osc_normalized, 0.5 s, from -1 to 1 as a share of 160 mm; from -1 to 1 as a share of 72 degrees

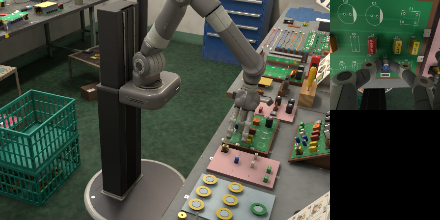R 531 -38 55, 0 -8 -100, 1 -100 8, 11, tips 0 -17 176, 30 105 171, 0 18 178, -30 105 171. Base. Camera 777 -1396 881, -36 79 -49, 90 43 3

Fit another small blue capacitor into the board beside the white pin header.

[-0.001, -0.003, -0.011, 0.000, 0.000, 0.000, 1.00, 0.000, 0.000, 0.000, 0.000, 0.000, 0.000, 0.000, 0.000, 0.000, 0.000, 0.000, 0.000, 0.000, 0.000, 0.000]
